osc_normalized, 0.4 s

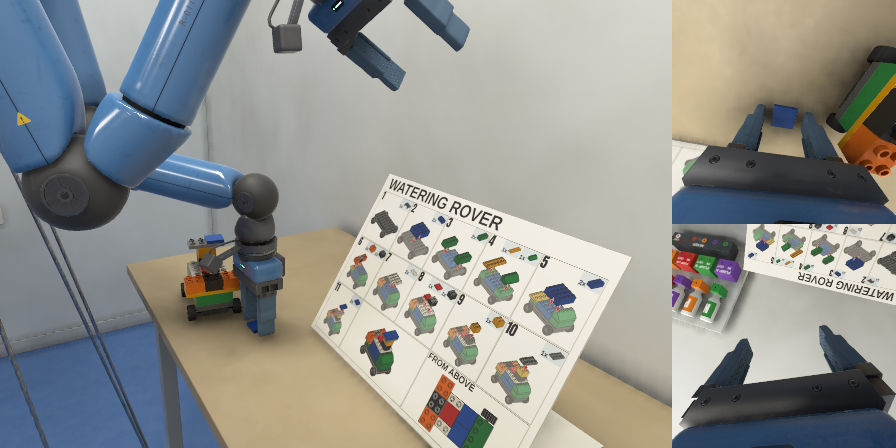R 551 -249 456, 81 -6 -58, -25 86 -44, 94. L 399 -7 15, 0 0 -100, -29 96 0, 52. Base. Camera 293 -762 449, 29 90 -32, 95 -30 3

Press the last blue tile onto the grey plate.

[0.000, 0.000, 0.000, 0.000, 0.000, 0.000, -1.00, -0.001, -0.002, -0.002, 0.000, 0.000, 0.000, 0.75, 0.000, 0.000, 0.000]
